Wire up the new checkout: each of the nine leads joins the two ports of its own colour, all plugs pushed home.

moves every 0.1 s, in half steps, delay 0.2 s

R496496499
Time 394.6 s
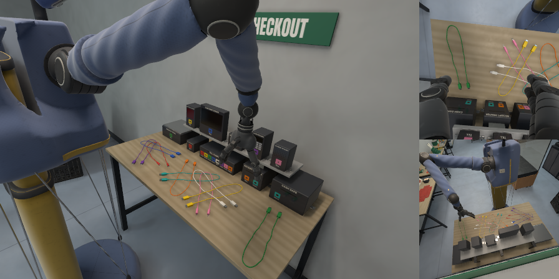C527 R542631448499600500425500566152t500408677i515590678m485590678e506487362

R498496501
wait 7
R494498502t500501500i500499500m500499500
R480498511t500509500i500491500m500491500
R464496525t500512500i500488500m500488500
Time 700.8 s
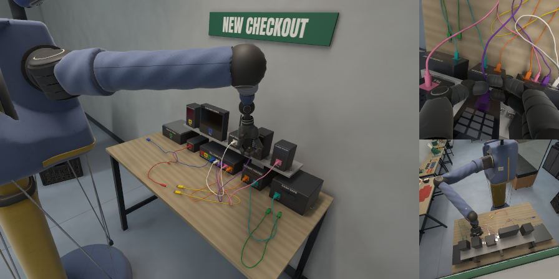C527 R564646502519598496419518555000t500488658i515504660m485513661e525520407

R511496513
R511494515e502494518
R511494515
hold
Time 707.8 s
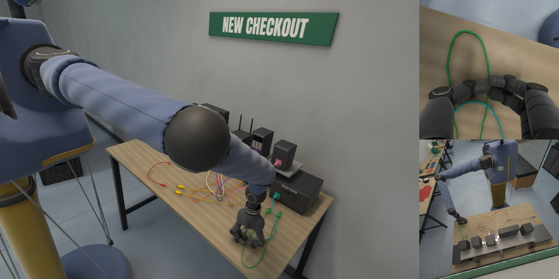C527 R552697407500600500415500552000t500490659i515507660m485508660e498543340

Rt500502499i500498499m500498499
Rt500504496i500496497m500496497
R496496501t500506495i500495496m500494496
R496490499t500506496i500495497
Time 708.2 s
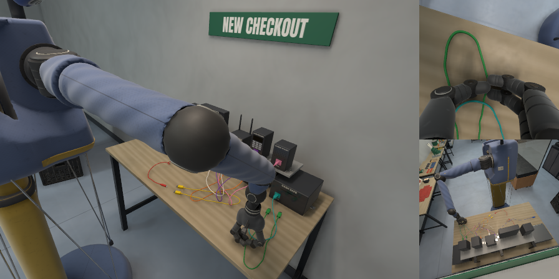C527 R552697407500600500415500552000t500491660i515506661m485506661e498543340

R491482491
R482476479
R473472465
R466470455e461496454
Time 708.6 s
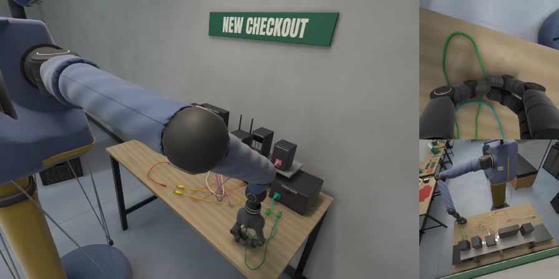C527 R551695405500600500415500552000t500491659i515505660m485505660e495544336

R459468448e453490448
R456466443
R454464444
R454462444
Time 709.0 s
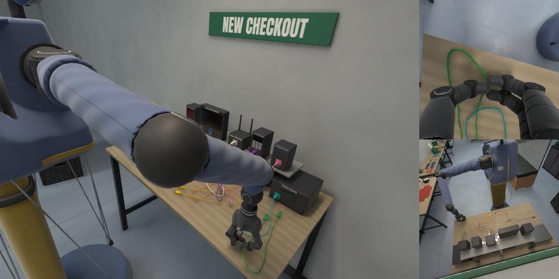C527 R544689395500600500415500552000t500491659i515505660m485505660e483543324

R451466443e437498449
R449468443e435500452
R448468446e434498455
R448468446e433496457
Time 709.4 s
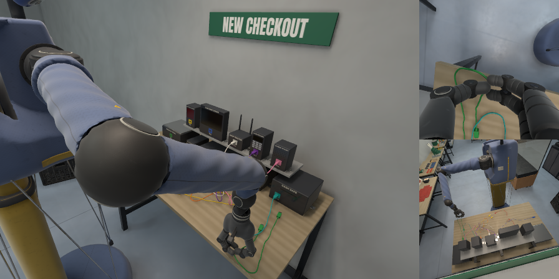C527 R534681383500600500415500552000t500491659i515505660m485505660e468542311

R451472449
R458476455
R465480465
R473484475
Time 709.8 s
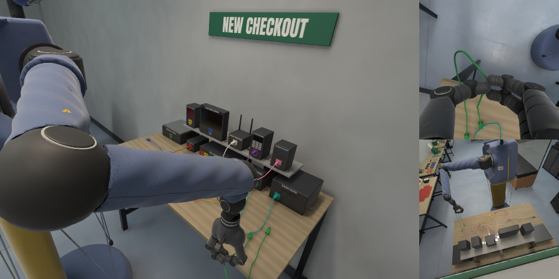C527 R524675371500600500415500552000t500491659i515505660m485505660e454540302

R485490486e482502491
R491494492e490506495
R495496497
hold
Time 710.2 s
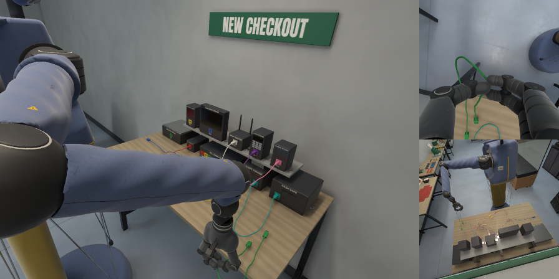C527 R519673366500600500415500552000t500491659i515505660m485505660e448539299

hold
hold
R511480515499496498500
R525462530499492498500
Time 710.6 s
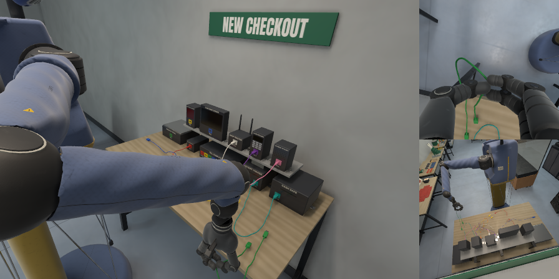C527 R519673366500600500415500552000t500491659i515505660m485505660e448539299

R538444544501490497500e533502516
R550428555505492496500e530508515
R559410563510492492500e520506510
R563398568515492489500e515508508
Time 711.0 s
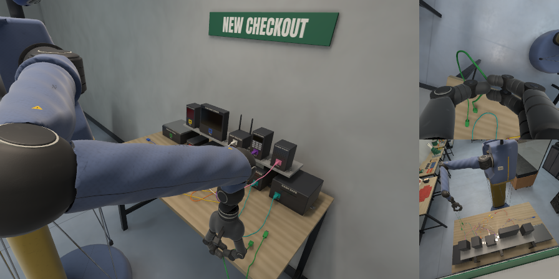C527 R527662374502600502412501547000t500491659i515505660m485505660e452539302

R565390569519492487500e510508505
R565384569520492485500e506510504
R562382566520492485500e510510505
R562376566521492482500e513506506
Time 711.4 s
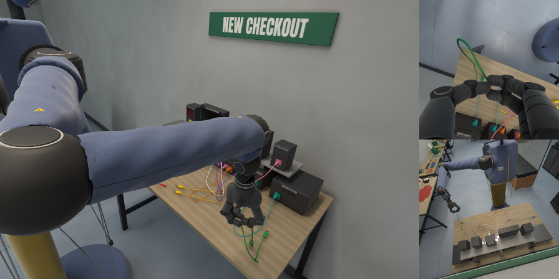C527 R541639389510598515409504542000t500491659i515505660m485505660e455541303

R554378562521492482500e513514506
R550374555521494482500e506510504
R541376545521494482500e505512503
R532372540521492480500e500512500
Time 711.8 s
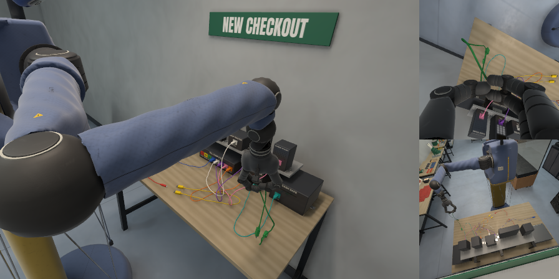C527 R554613403521593530408509537000t500491659i515505660m485505660e457543304

R517376532521492480500e490518495
R505382528520494483500e482508491
R487396523518494484500e466488482
R472406524516494484500e451466474
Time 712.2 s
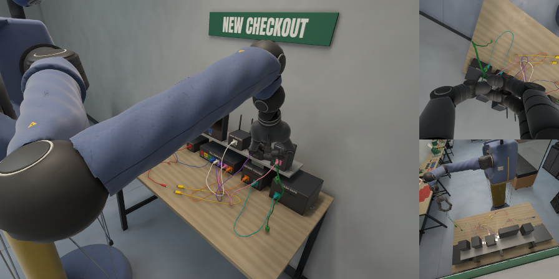C527 R560586411531584545407516534000t500491659i515505660m485505660e456546304

R458416533514494485500e458474476
R445430544510492486500
R436446555509492489500
R429458564506492494500e491514497
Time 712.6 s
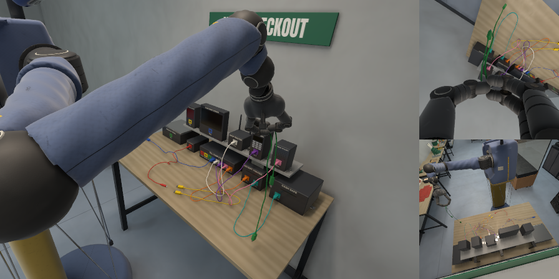C527 R552568418537576554408523532000t500491659i515505660m485505660e449541300

R417470574509490503500e503514501
R408478584513486513500e510512505
R401490590513482521500e516510509
R397496596512480523500e528504514
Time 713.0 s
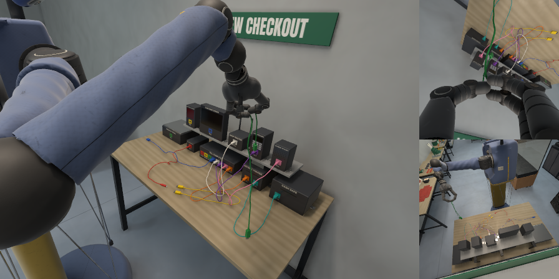C527 R534561433533572561406520527000t500491659i515505660m485505660e450543300

R393500601507478527500e548494524
R391500604501478529500e569486536
R398500612496480531500e595480557
R410498616491482528500e614472576
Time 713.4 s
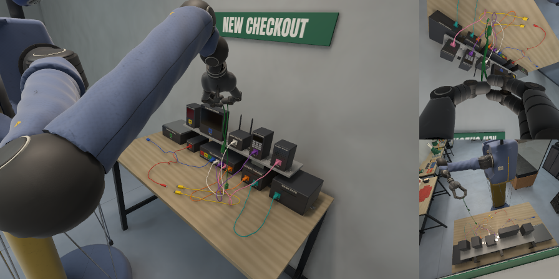C527 R511561454511573567401501514000t500491659i515505660m485505660e461542306

R416498615487482525500e618470589
R420500609487484523500
R424498601487486519500
R434496587488488515500
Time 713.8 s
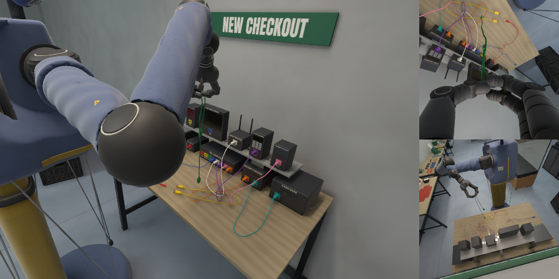C527 R492561478489579561401484503000t500491659i515505660m485505660e487536327

R437496578487488513500e575476593
R436496578487490513500e570472597
R431496584487490511500e568466608
R428498587484488510500e570472626
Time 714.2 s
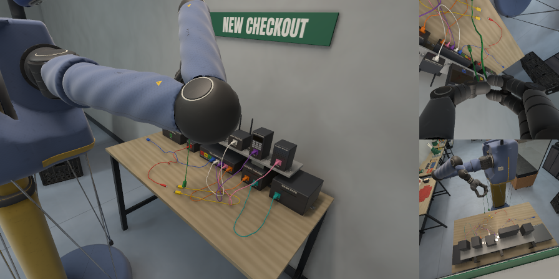C527 R478561495476583551403474497000t500491659i515505660m485505660e506530351

R422496587487490504500e561472631
R415498585491494499500e548470625
R408496584496494495500
R403496587501494496500
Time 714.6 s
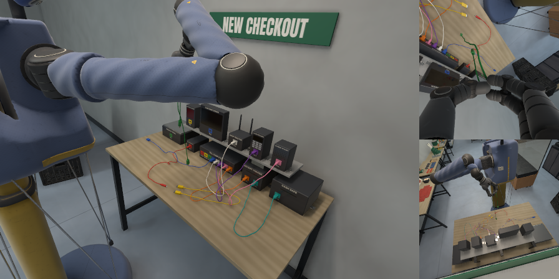C527 R462562514471586541405470494000t500491659i515505660m485505660e520522382

R400498591501494497500
R398498591503494497500e517474638
R399498589503494497500e509474634
R398496585504494499500e499478635
